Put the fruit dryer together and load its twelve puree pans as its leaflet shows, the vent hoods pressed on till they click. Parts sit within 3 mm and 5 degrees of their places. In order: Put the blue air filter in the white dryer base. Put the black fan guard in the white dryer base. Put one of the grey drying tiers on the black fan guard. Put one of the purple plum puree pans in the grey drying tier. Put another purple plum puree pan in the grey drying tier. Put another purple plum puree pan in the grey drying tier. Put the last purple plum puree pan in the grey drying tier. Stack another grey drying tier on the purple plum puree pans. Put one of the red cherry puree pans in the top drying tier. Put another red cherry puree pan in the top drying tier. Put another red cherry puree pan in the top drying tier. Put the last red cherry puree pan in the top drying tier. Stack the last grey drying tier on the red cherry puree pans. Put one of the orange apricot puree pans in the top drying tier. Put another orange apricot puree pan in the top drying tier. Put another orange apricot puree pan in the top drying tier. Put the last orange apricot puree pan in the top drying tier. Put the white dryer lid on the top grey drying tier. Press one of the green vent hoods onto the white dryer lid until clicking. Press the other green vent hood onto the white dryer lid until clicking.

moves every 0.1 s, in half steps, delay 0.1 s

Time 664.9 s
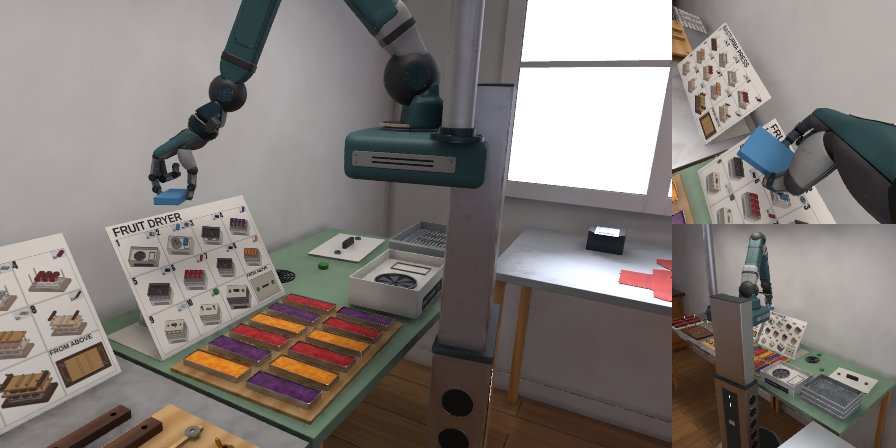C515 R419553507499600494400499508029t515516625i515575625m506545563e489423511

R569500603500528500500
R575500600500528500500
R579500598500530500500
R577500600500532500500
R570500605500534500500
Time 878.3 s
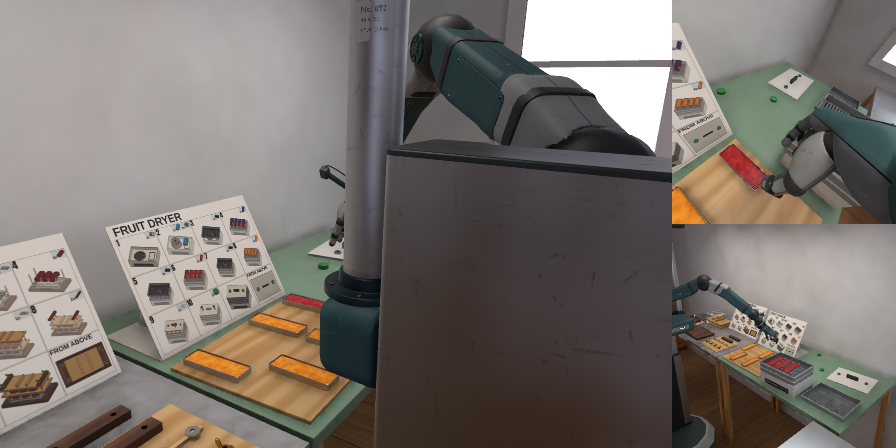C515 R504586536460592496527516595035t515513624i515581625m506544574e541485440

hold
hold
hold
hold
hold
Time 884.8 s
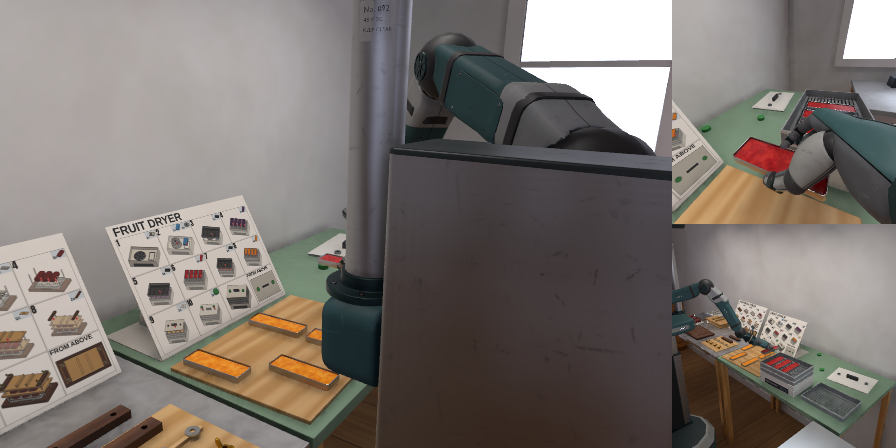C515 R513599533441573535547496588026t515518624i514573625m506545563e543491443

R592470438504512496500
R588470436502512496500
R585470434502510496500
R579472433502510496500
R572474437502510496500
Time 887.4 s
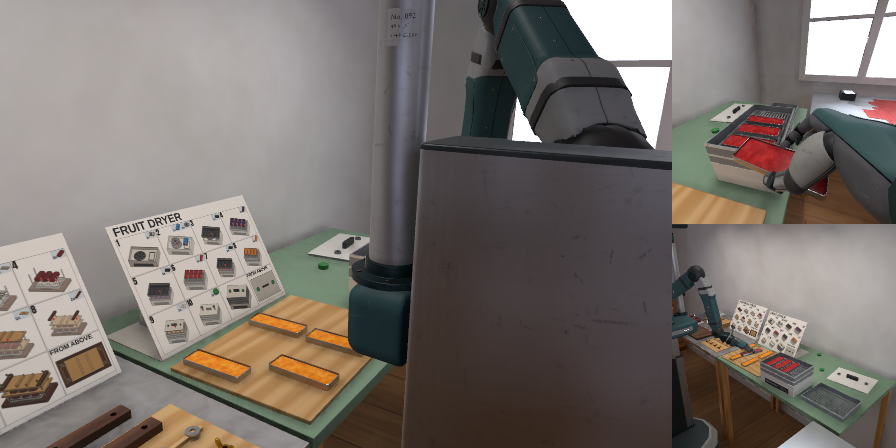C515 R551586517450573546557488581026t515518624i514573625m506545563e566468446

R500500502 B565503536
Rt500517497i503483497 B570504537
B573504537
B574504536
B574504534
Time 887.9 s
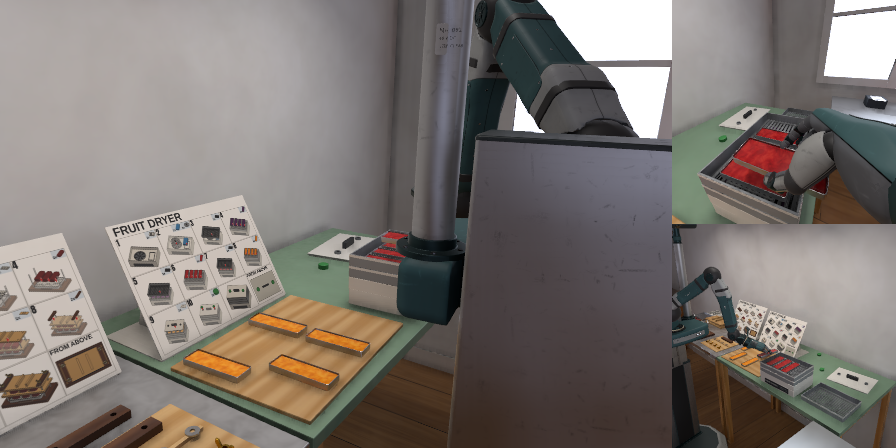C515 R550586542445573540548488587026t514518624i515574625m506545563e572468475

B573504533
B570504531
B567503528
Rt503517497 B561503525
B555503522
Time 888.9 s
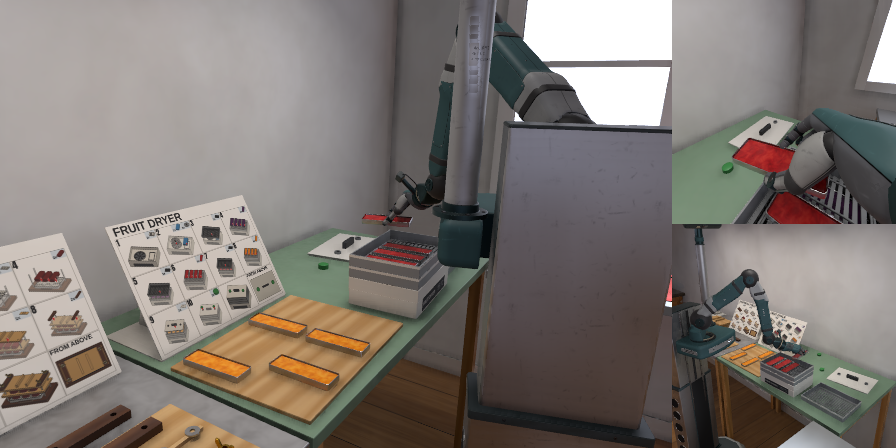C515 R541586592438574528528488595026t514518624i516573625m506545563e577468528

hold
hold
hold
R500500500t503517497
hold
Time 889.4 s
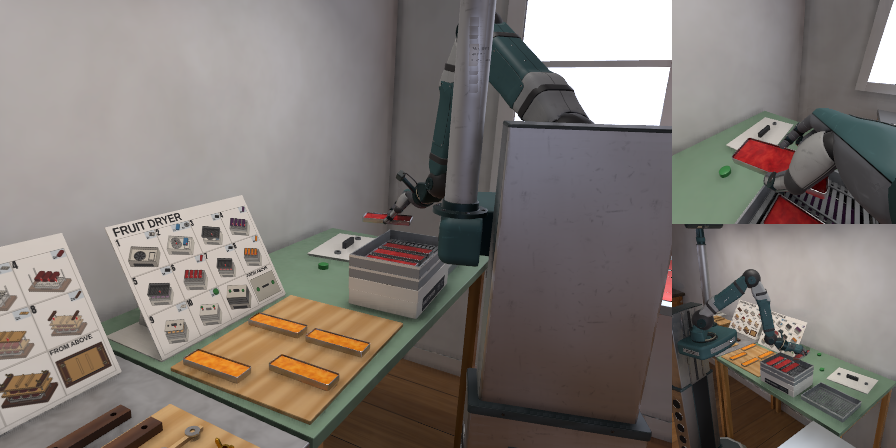C515 R542586594438573528529488595026t514518624i516573625m506545563e577468530

hold
hold
hold
hold
R508502499500502500500 B500500500
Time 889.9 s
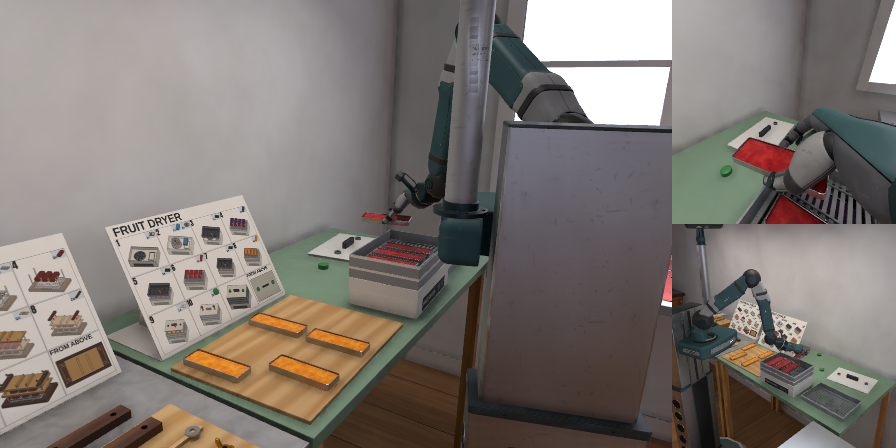C515 R541586594438573528528488595026t515518624i516573625m506545563e577468530

R518504500502504500500
R534506499502506500500
R548510499502508498500
R559514496504510498500
R563516494504512498500
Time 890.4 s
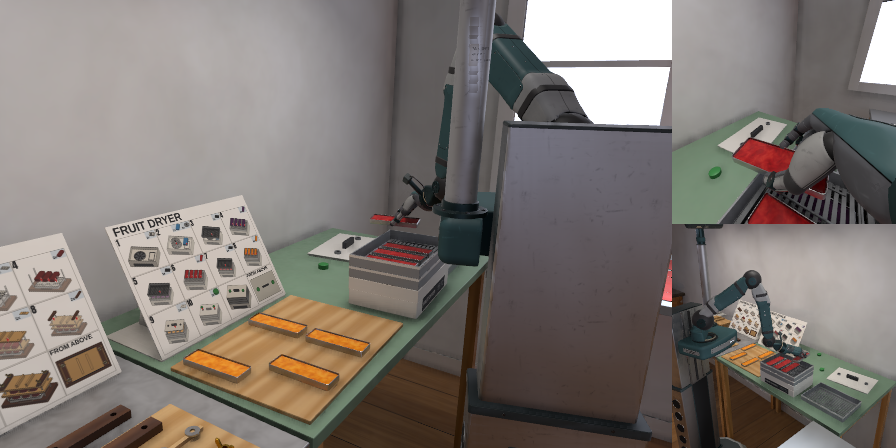C515 R549588594440573531532487594026t515518624i516573625m506545563e579469532

R559514494504510500500
R549512495504510498500
R535508495
R524506496500504500500t503517497
R512502499500502500500
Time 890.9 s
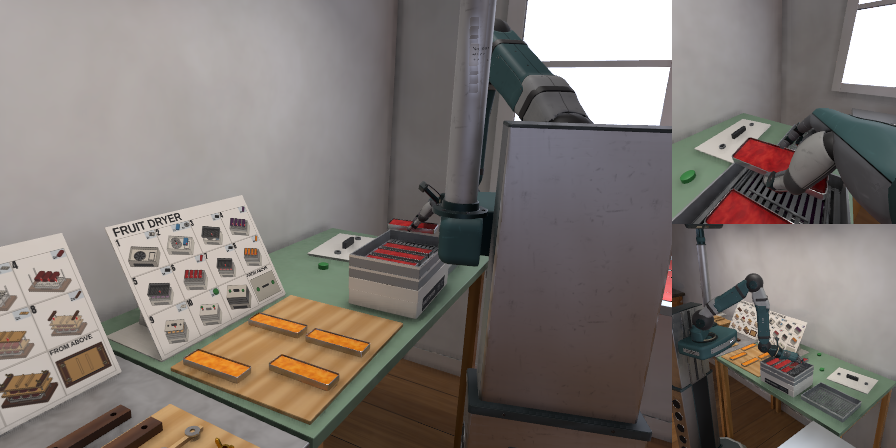C515 R560591593443573538539484591026t515518624i516573625m506545563e584472536

hold
hold
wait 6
R502510498500500498500
R502524498500498496500
R502536498
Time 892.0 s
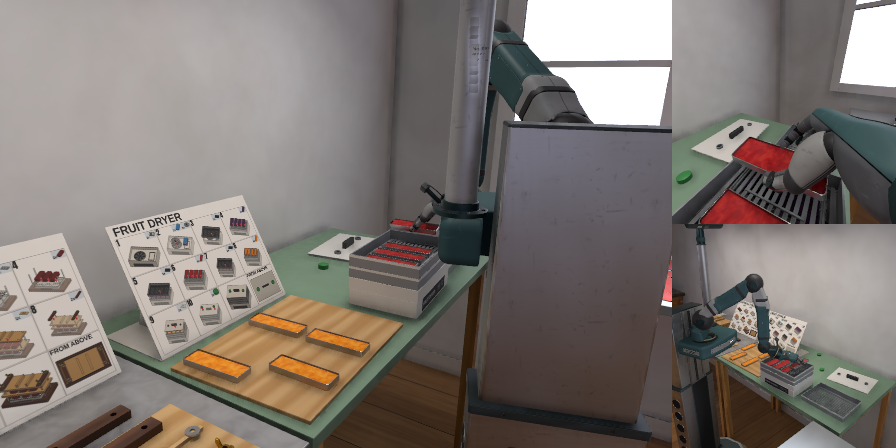C515 R562592593443573538540483590026t516518624i516573625m506545563e585473536

R502542500
R502540500
R502532498
R500522498
R500514500
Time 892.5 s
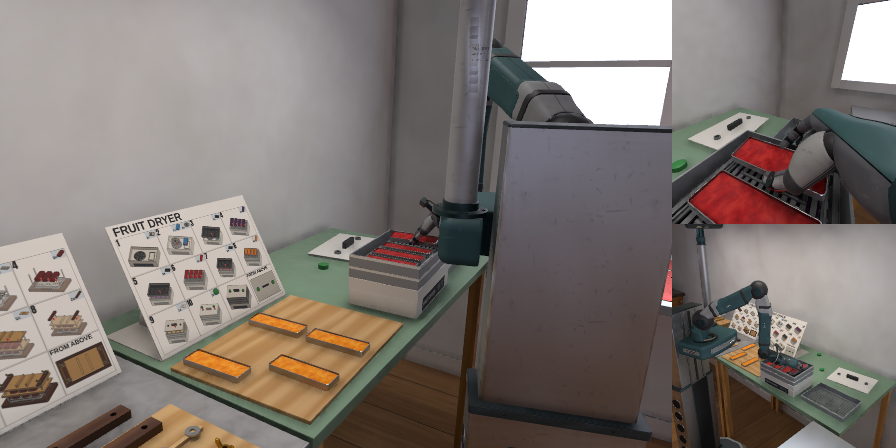C515 R562601593444574538539483590026t516518624i516573625m506545563e584481542

R500508500
hold
hold
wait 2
Rt500509499i500492499
Rt500501500i500499500
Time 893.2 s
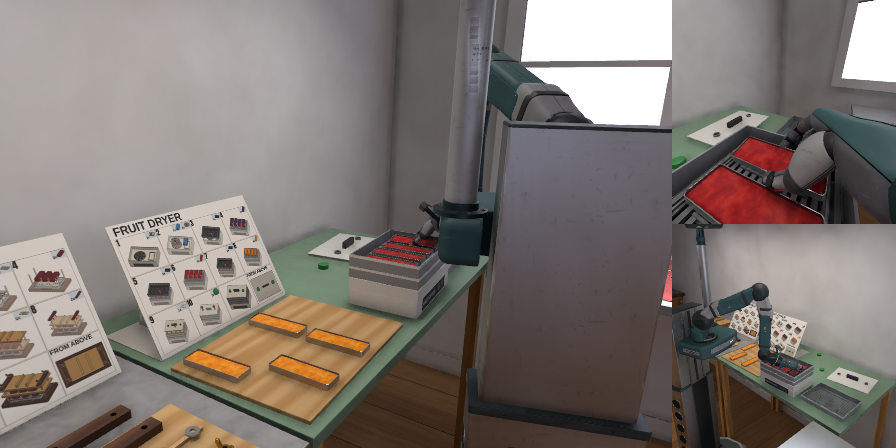C515 R562603593444574538539483590026t516518624i516573625m506545563e584484543

Rt500498500i500502500
Rt500496500i500504500
Rt500494500i500506500m500499503
Rt499494500m500499507
Rt499494500m500498507
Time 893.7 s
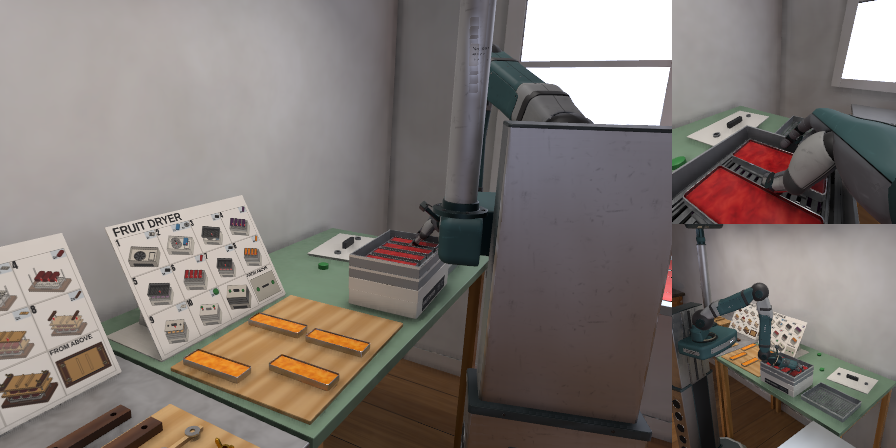C515 R562603593444574538539483590030t516516624i515578626m506544565e584483543

Rt499493500m500500506
Rt499492500i500504500m500500505
Rt498492500
Rt498491499i499505499
Rt498490499
Ri499506499
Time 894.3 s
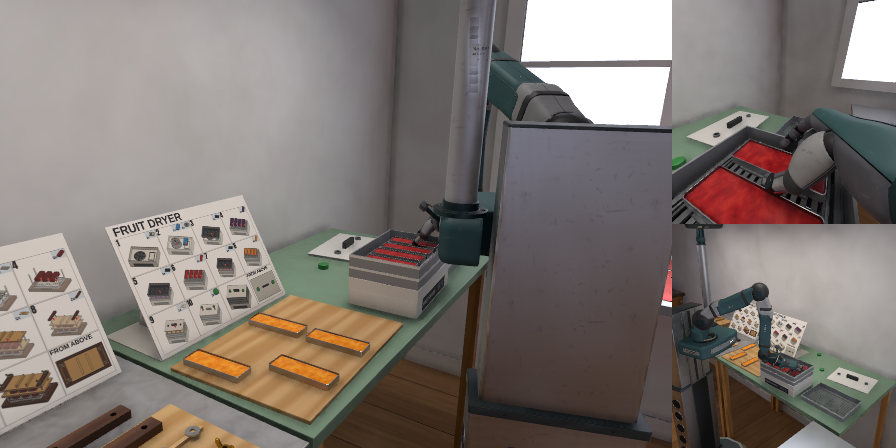C515 R562603593444574538539483590030t516515624i515578625m506543574e584483543

Rt498489500i499507500
R500496498t498488500i500508500
R500488498
R500474498t498488500i499508500
R500458498i499507500
R502448500i499503500
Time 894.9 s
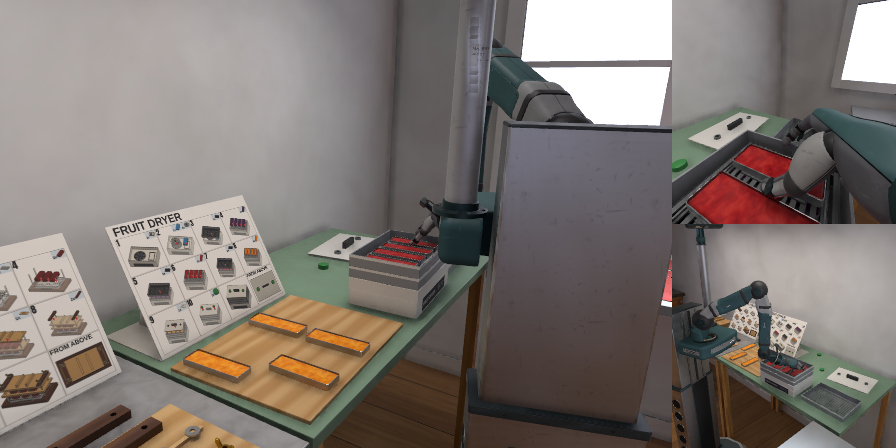C515 R562599593444574538539483591042t514507624i515584625m506543574e584481541

R502448500t501504500i500497500
R500456502t502508500i501495500
R500468500t502509500
R500482500t501505500
hold
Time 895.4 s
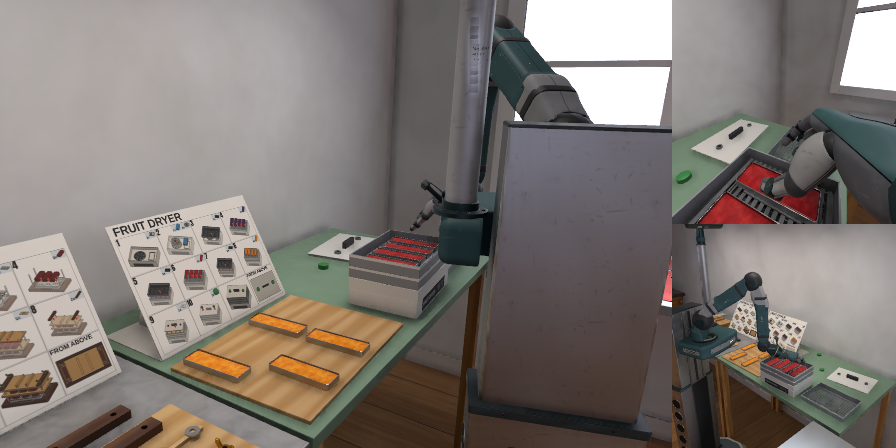C515 R562589593444574538539483590036t515511624i515582625m506543574e586470535

hold
hold
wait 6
R500498500i500501501m500500501
Rt500495501i501507502m499501512
Rt500486501i504512501m499510532
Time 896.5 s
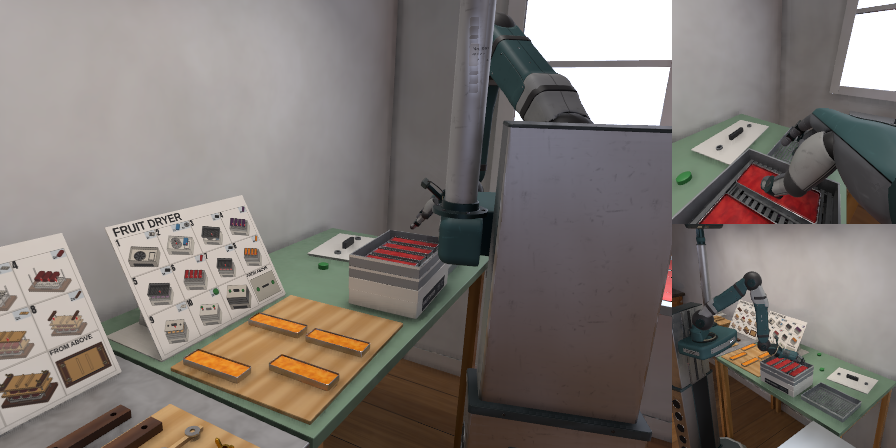C515 R562588593444574538539483590036t515512624i515582626m506543575e586469534

Rt500479499i506519499m499539546
Rt500481498i506514499m501559537
Ri505511498m501544519
Rm501525502
Rm501512499
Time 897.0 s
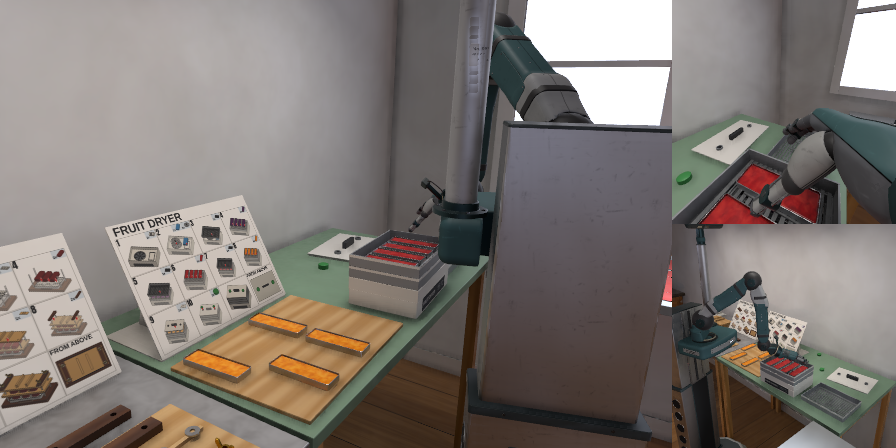C515 R562588593444574538539483590096t515488623i523604625m506597626e586469534

hold
R502500502498502500500t500512501i500488500m500488500
R507500509494504503500m500488500
R514500517487510509500t500515501i500489500m500488500
R522500526479516512500t500512500i500489500m500488500
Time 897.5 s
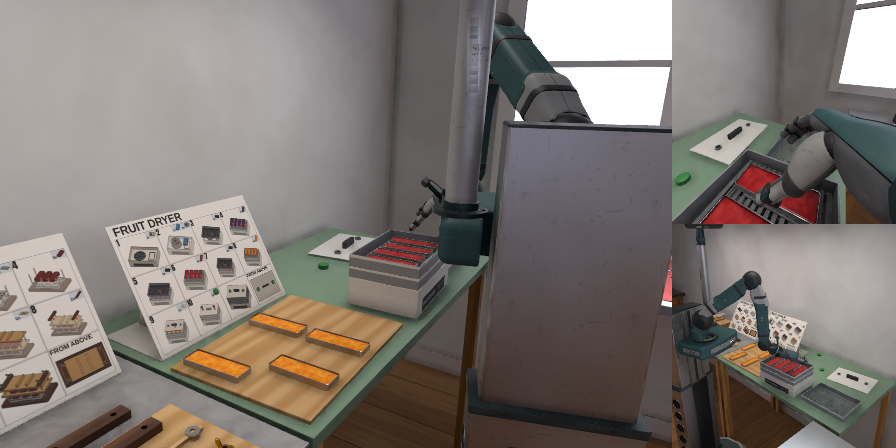C515 R563588594444574537541486590080t515498624i524593625m507594625e586469534

R529502535472522517500t500513500i500487500m500488500
R536504544466530521500t500512500i500488500m500488500
R544514548462534522500t500511500i500488500m500488500
R549520551460538522500t500510500i500488500m500488500
R553528551460540520500t500509500i500495500m500493500
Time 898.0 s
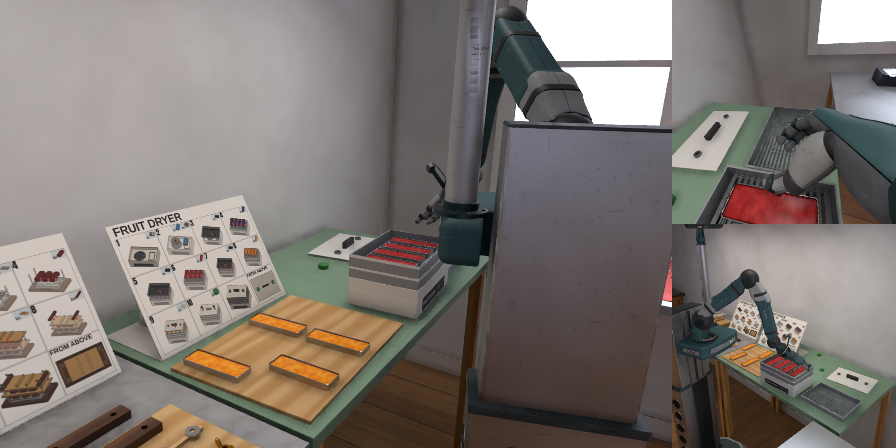C515 R569590603440573531559515580048t515515624i524577625m507578625e591466533

R556530549462542520500t500508500i500495500m500495500
R556534547462544518500t500500499i500498500m500498500
R558534546462544518500t500505499i500493499m500495499
R560532544462544517500t500501500i500499500m500499500
R562532542464546515500t500508499i500497499m500497499
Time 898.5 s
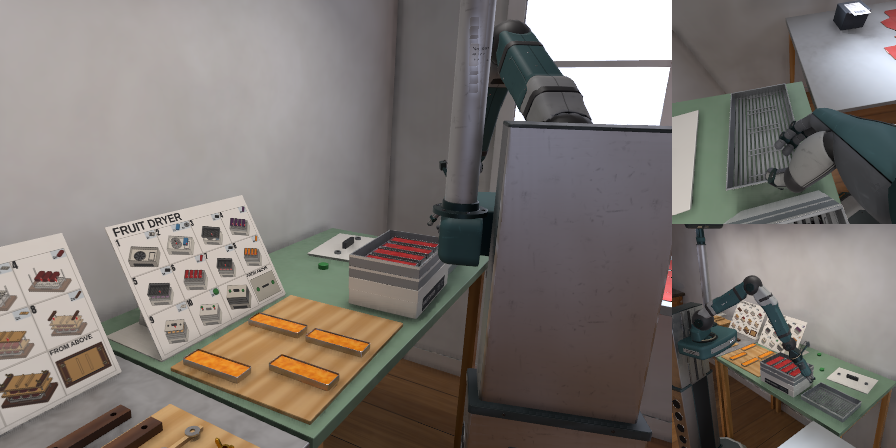C515 R583599616438573529577551537027t515525624i524566625m507567625e597472538

R560536542465546513500t500500501i500501500m500499500
R562540540465548511500t500506499i499497499m500496499
R559546538467546509500t500498501i500502501m500501501
R557550536469542507500
R549550529473538506500
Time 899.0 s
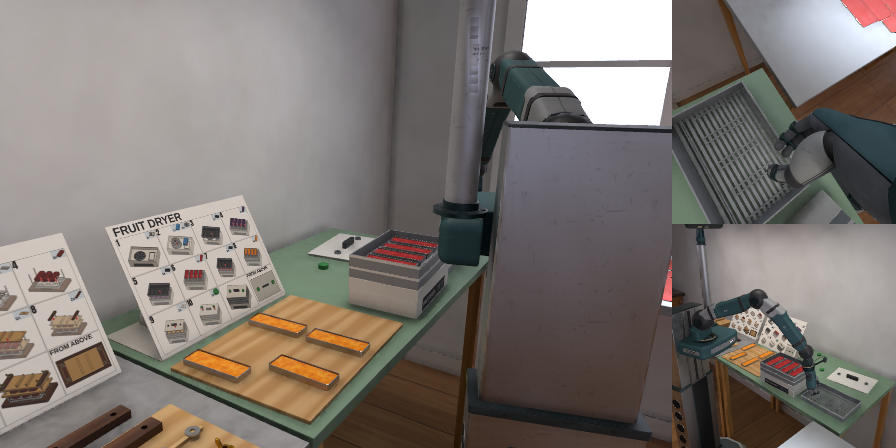C515 R596608626442575531577563492021t515529624i523565625m507565625e603487547

R540544524478532504500
R529534517484524502500
R521522512490516501500
R511514507494508501500
R506506503
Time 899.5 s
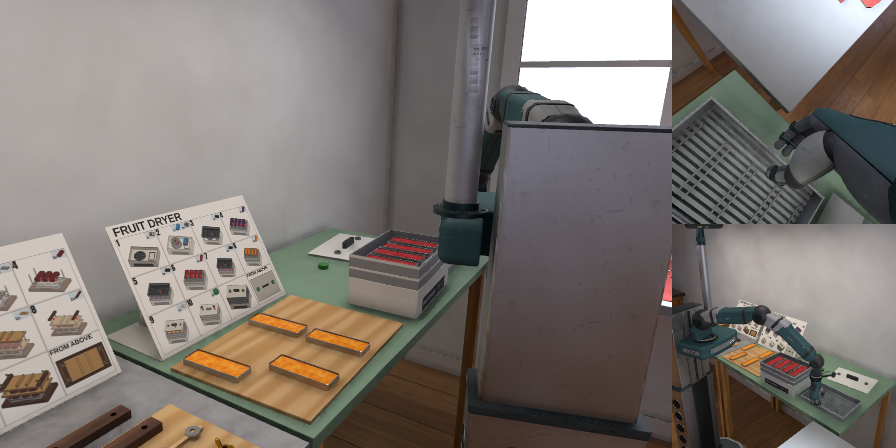C515 R606618632448580531569560460026t515526625i524568626m507567626e607506552

hold
hold
hold
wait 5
R500508500500502500500
R498518500
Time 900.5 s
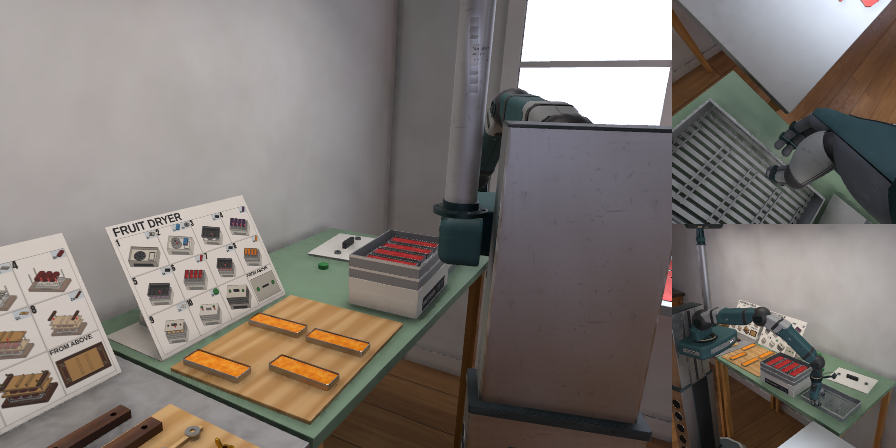C515 R606619632448580530569560460026t515526625i524568626m507567626e607508553

R498528500
R500534502
R500536500
R500534500
R500528500
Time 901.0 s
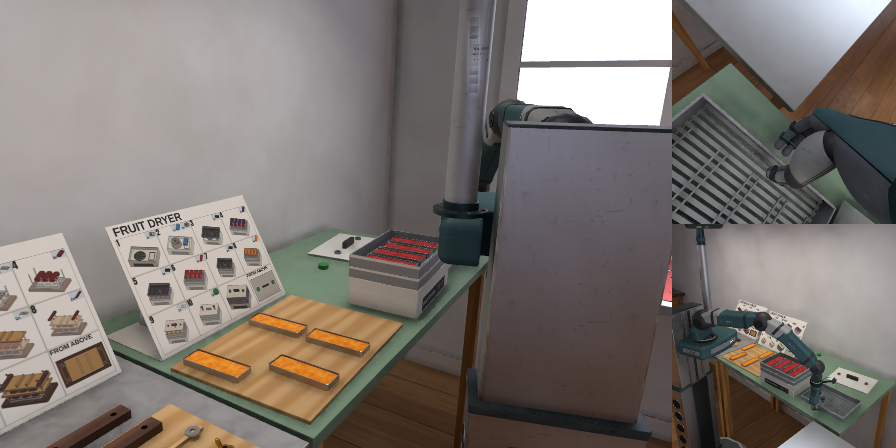C515 R606626632448580530569560459026t515526625i524568626m507567626e607514553

R500522500
R500516500
R500510500
R500506500
hold
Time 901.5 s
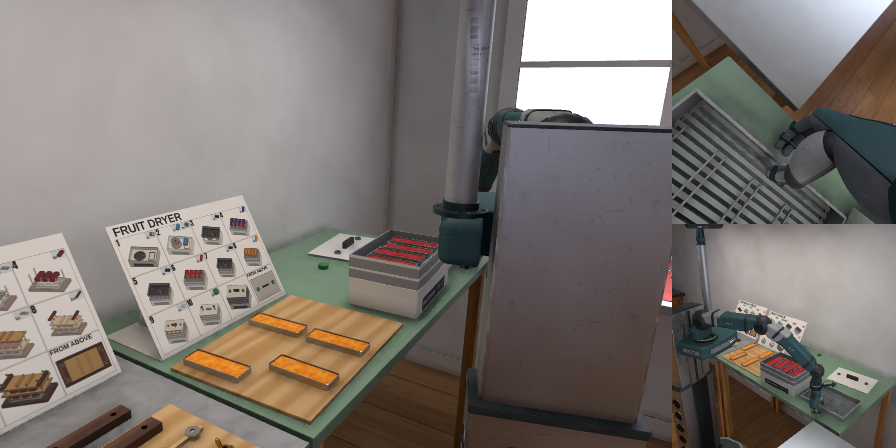C515 R606631632448580531569560459026t515526625i524568626m507567626e607519554

hold
Rt500506500i500494500m500495500
hold
Rt500506500i500494500m500494500
Rt500505500i500494500m500494500
Rt500505500i500494500m500494500
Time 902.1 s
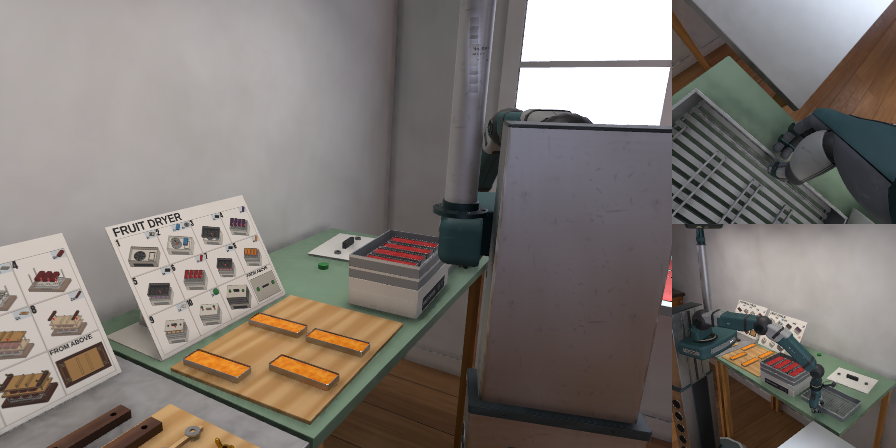C515 R606631632448580531569560459014t515532625i524561626m506561626e607519554

Rt500505500i500493500m500494500
Rt500500499i500493499m500494499
Rt500505498i499497498m500497498
Rt501511496i499497498m499496497
Rt501517495i499496498m499495497
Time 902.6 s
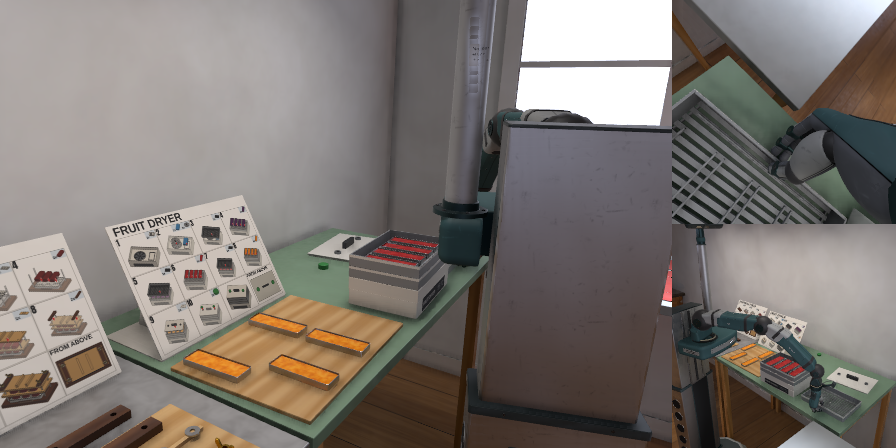C515 R606631632448580531569560459008t515533625i524555625m507556626e607519554

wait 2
Rm500493497
Ri498494498
hold
R500498500
R500490500
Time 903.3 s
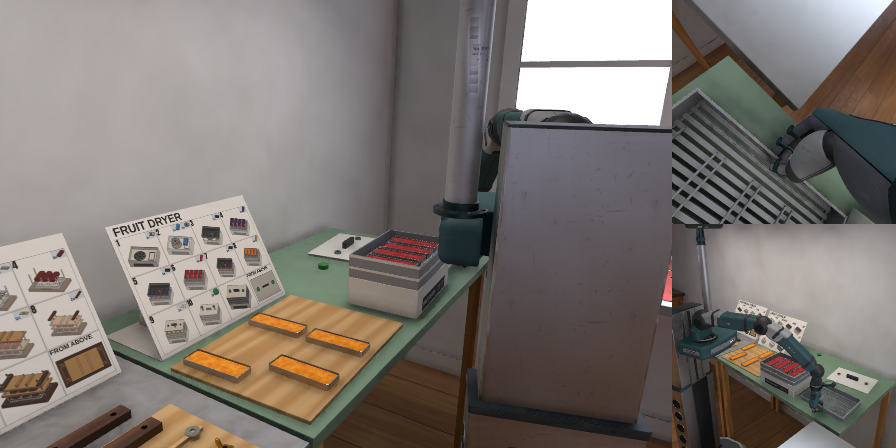C515 R606631632448580530569560459005t515536624i524555625m507557626e607519554

R500480500
R500462500
R502448500
R502430500
R500416500
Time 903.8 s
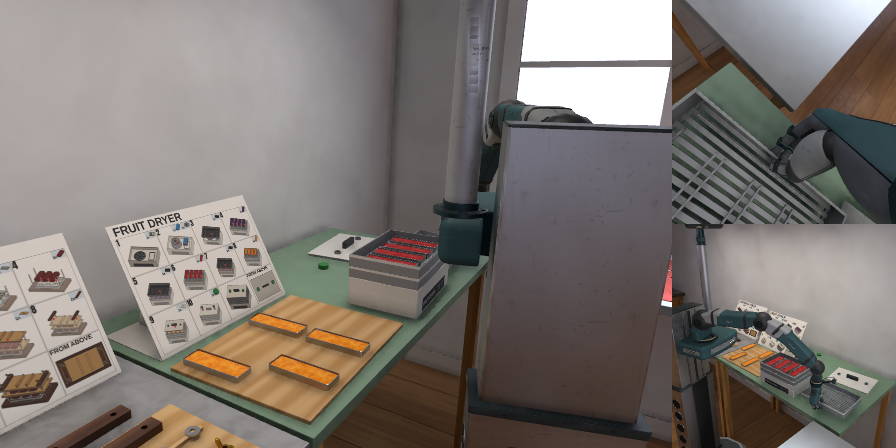C515 R606625632448580531569560459005t515537624i523556625m507557626e607513553

R500400500
R498392498
R495386493t502512496m499492496
R483392486
R457420464500496500500
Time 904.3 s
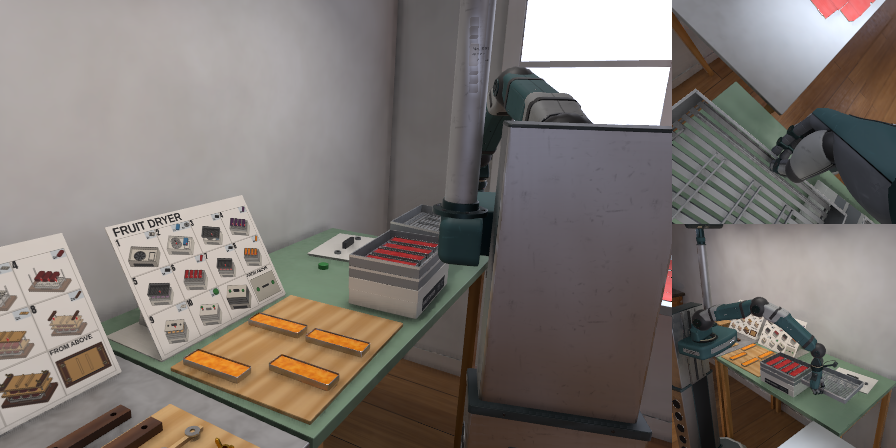C515 R606600632448580531569560459005t515537624i523556625m507557626e607494549

R433452441498494500500
R421478426498494500500
R419492420498494500500
R424498414498494500500
R428498413498492500500
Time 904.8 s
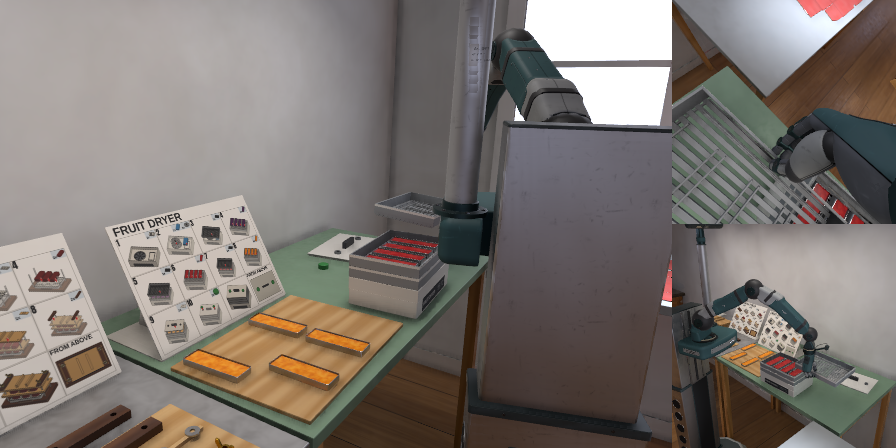C515 R590588617447580528570560461004t516537624i523556625m507556625e599475540

R430498409498492500500
R435498405498494500500
R441498402500494500500
R445498400500492500500
R451498399498492500500
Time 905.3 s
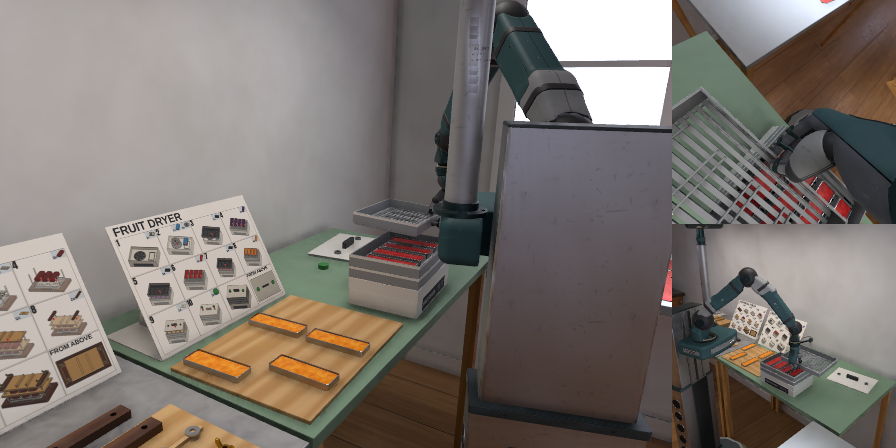C515 R573588593446581525572559464004t516537624i523556625m507556625e590463529

R455500399498492500500t500512496
R463500404498494500500
R471500409498494500500
R480502420498494500500
R485504430500494500500
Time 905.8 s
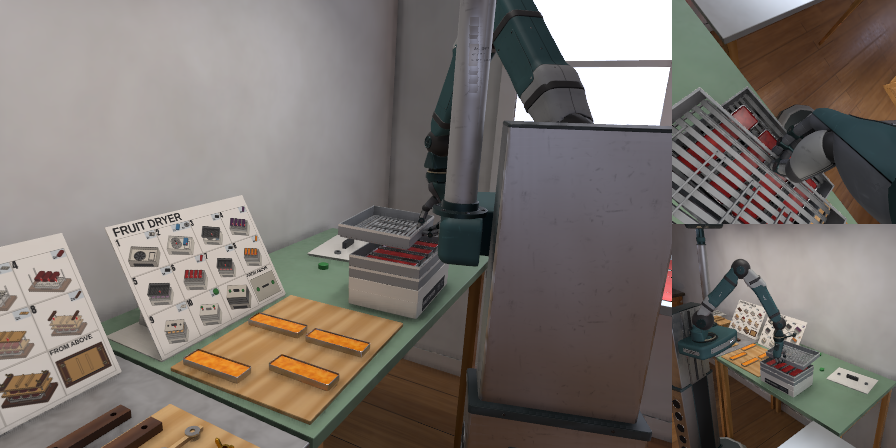C515 R562588568445581520575558468004t515537624i523555625m507556625e584454518

R489502443500496500500
R492500453500496500500
R497502466
R498502480500498500500
R501500490
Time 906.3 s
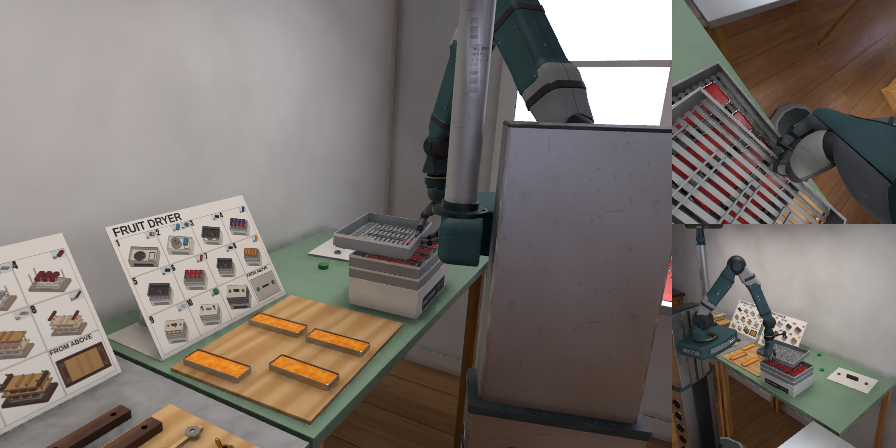C515 R559589554445581518576558470004t515537624i523555625m507556625e582451513

hold
hold
hold
hold
R502498500502500502500
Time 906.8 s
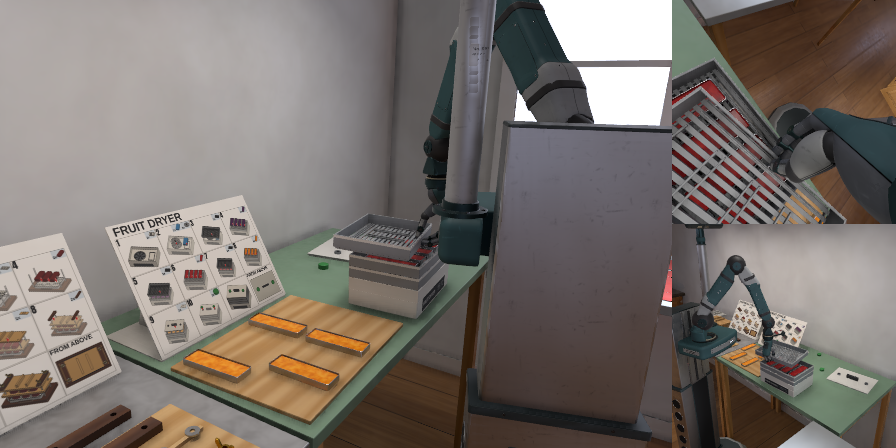C515 R559589552445582517576558471004t515537624i523555625m507556625e582451512

hold
hold
hold
R506500505500502502500
R513500509500504502500
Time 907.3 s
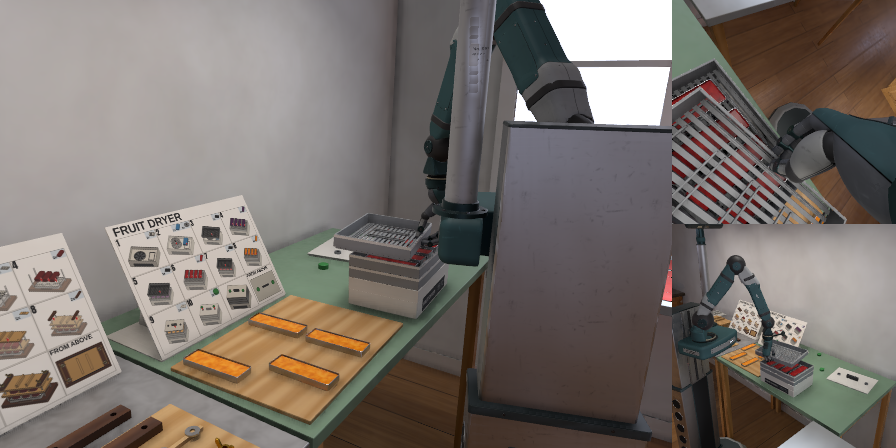C515 R559589552445581518576558471004t515537624i523555625m507556625e582451512

R523502514500506502500
R530502519500508502500
R532502521500510502500
R530502521500510502500
R529502517500508502500
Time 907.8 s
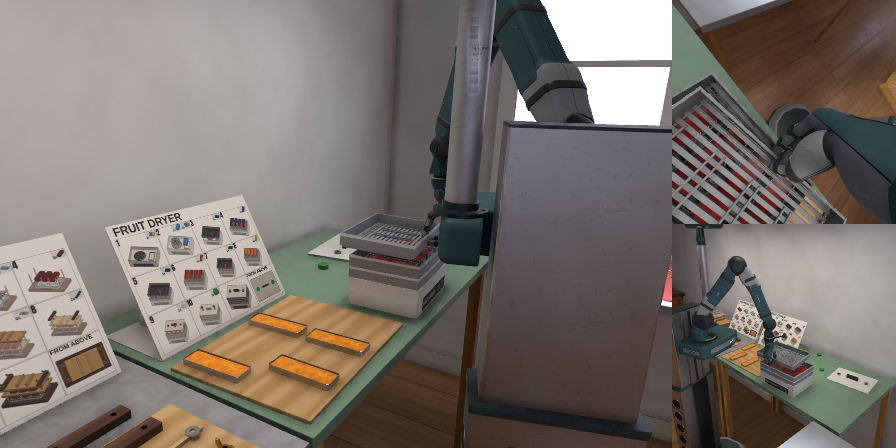C515 R564590556446582520575558467004t515537624i523555625m507556625e584452514

R527502515500506502500
R521502512500506502500
R517500510500506500500
R513500507
R510500505
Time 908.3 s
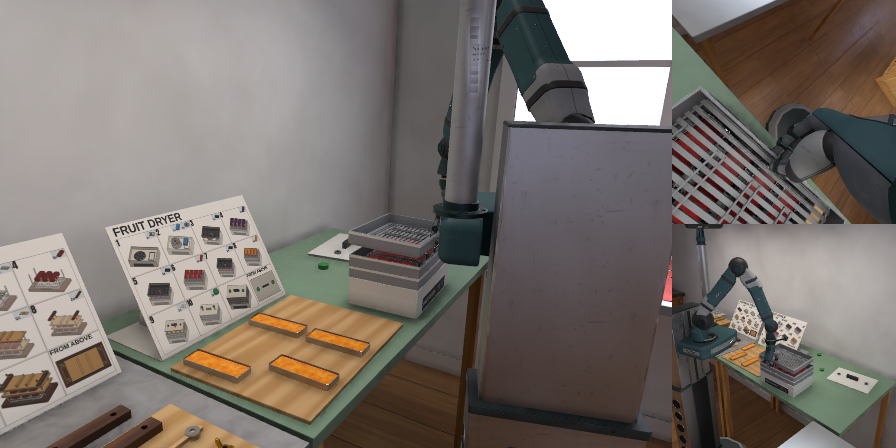C515 R570591560447582523572557461004t515537624i523555625m507556625e587453517

R506500503
hold
hold
Rt500511496
R502498498500502502500
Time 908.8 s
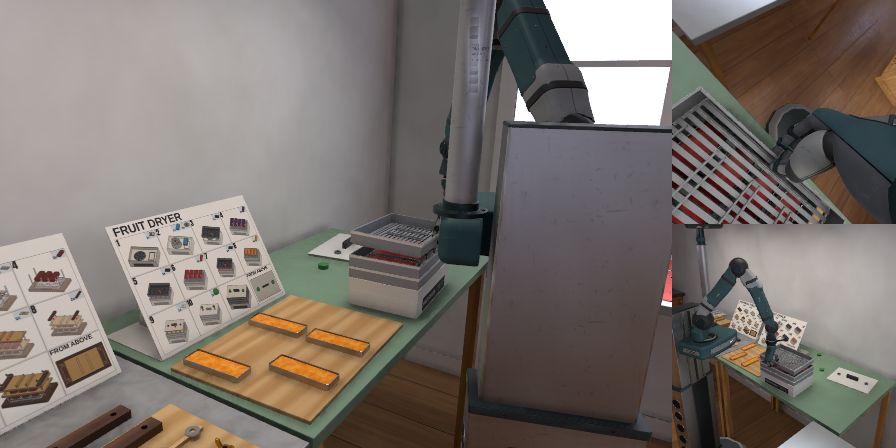C515 R571591561448582523572557461004t515537624i523555625m507556625e588453518

hold
hold
hold
hold
R502504500
R502512502502498502500
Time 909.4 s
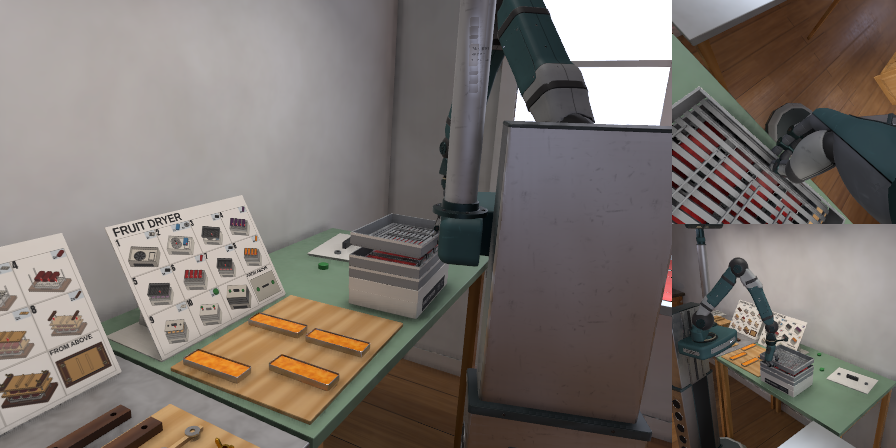C515 R572591561448582523572557460004t515536624i523555625m507556625e588453518

R500516502
R500516500
R500514498
R500510498
hold
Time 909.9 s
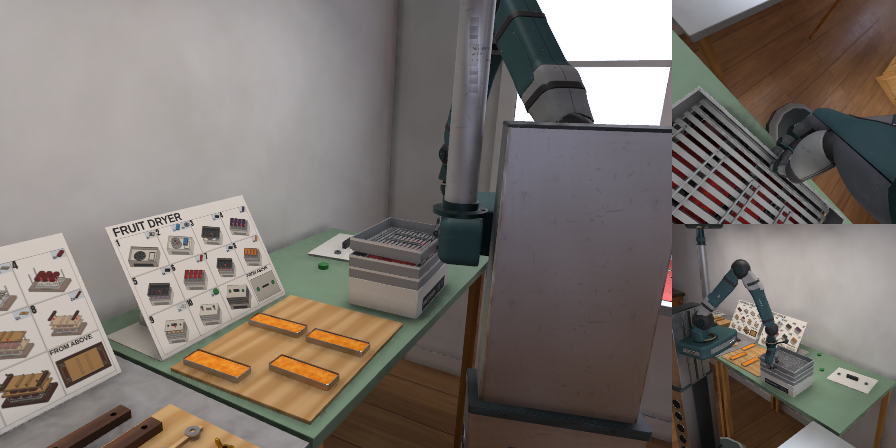C515 R571595561447582523572557461004t515536624i523555625m507556625e587455520

R502500500
Rm499494498
hold
hold
hold
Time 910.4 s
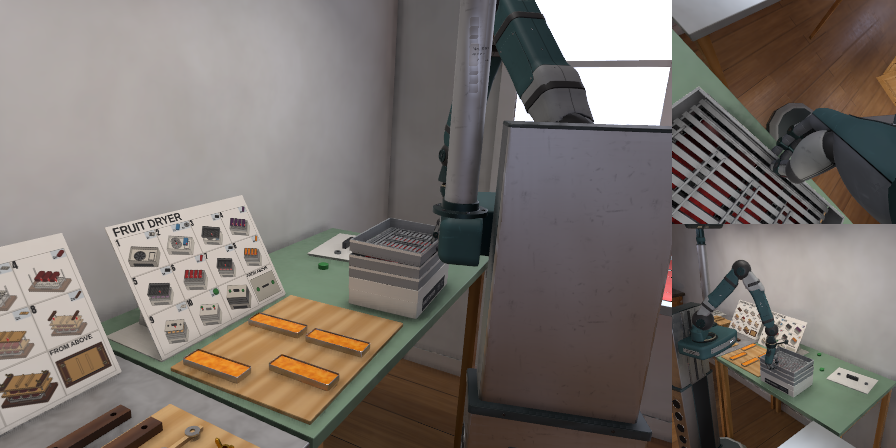C515 R571596561447582523572557461004t514536624i523555625m506556625e587456521

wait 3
R502492500
R502484500
R504482500498502500500
R504488500496502500500
R504500500
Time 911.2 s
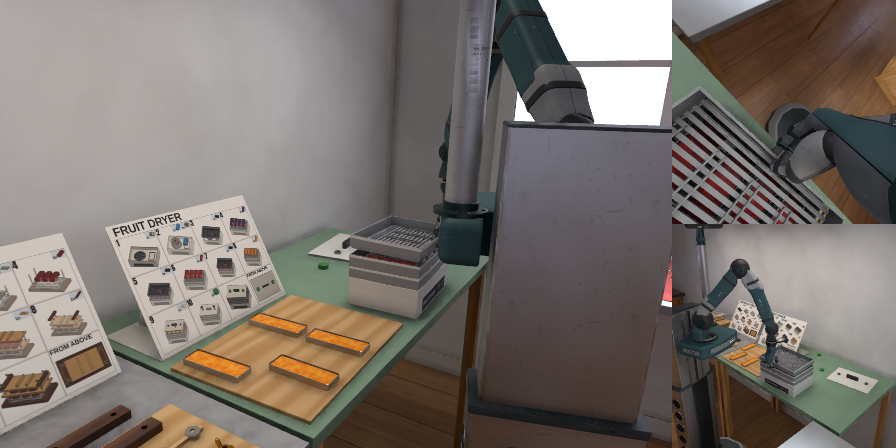C515 R571593561448582523572557460004t514536624i523555625m506556625e587455519

R502512500
R502514500
R500510500
hold
hold
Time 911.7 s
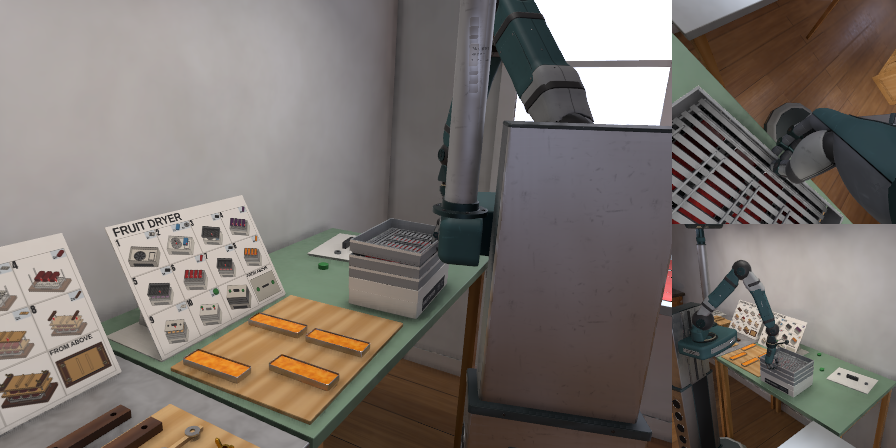C515 R571596561448583522572556459004t514536624i523555625m506556625e587456521

hold
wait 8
R504500500
hold
Rt502512497
hold
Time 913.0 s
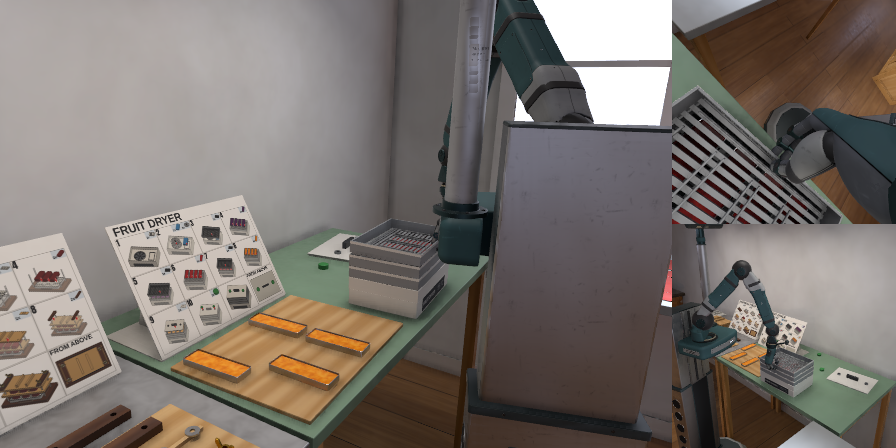C515 R571596561448583522572556459004t514536624i523555625m506556625e587456521

hold
R502500500500500500500t501506498i500497499m500497499
Rt500500499i500499500m500499500
Rt500498499i500502500m500502500
Rt500497500i500504500m500505500
Rt500491500i501513500m500512500
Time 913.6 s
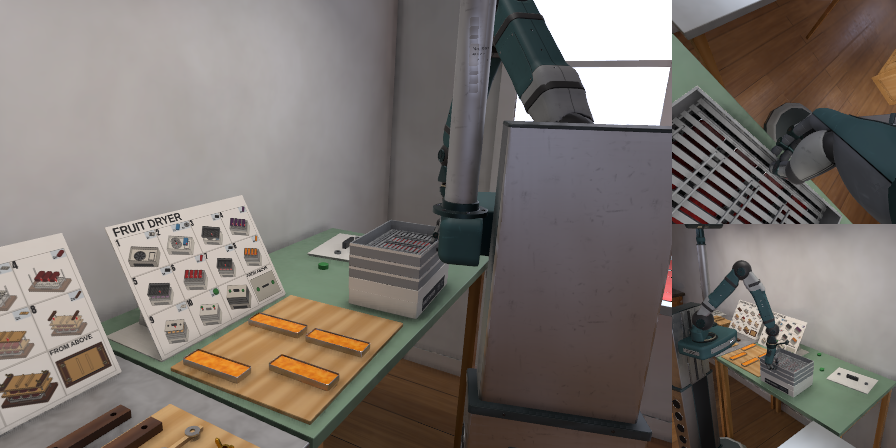C515 R572596561448583522572556459007t514534624i524556626m506556625e587456521

R502498500t501489500i500513500m500511500
Rt501493500i500509500
Rt501498500i500503500
hold
hold
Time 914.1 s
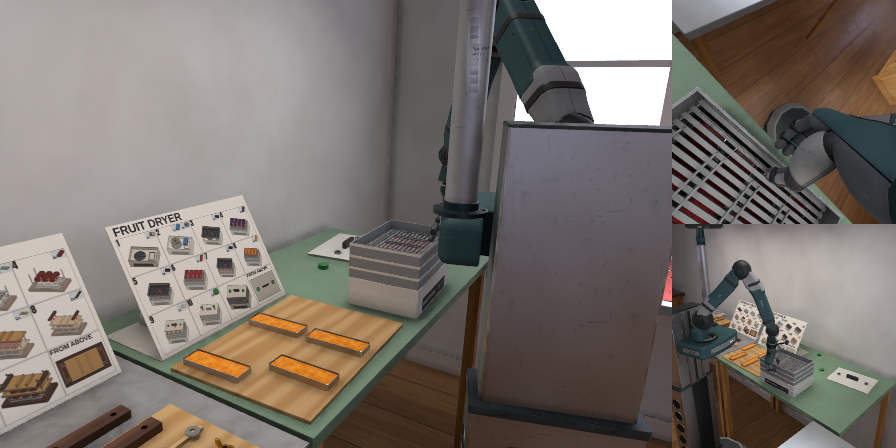C515 R572596561448583522572556459029t515524624i524569625m506569625e587456521

R500496500
R500488500
R500472500
R500458500
R500448500
R500450500
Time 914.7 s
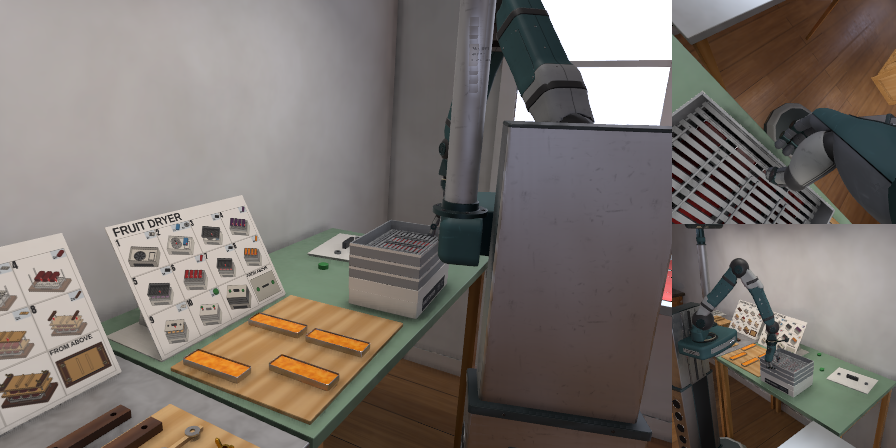C515 R572592561448583522572556459029t515525624i524569625m506569625e588453517

R500458500
R500470500
R502484500
hold
R500498500
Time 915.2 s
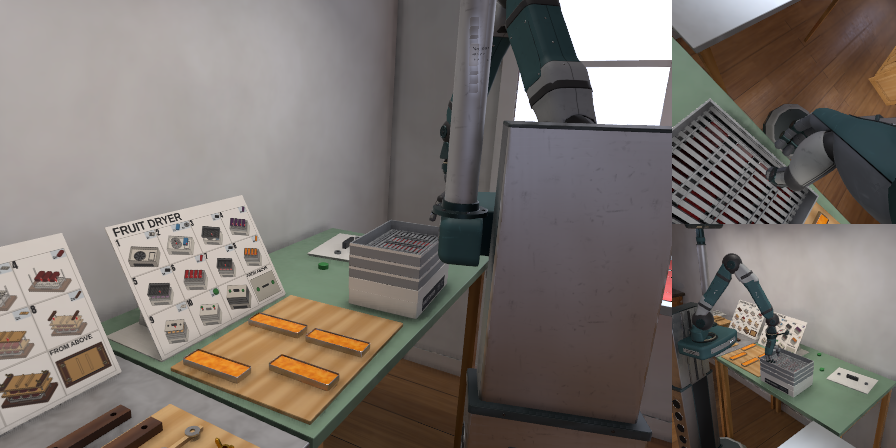C515 R572581561448583522572556459029t515525624i524569625m506569625e590448510

hold
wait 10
Rt500499500i500502500m500499500
Rt500492502i499511502m500491494
Rt500478502i497523502m499478477
Rt500471500i494528500m500477462
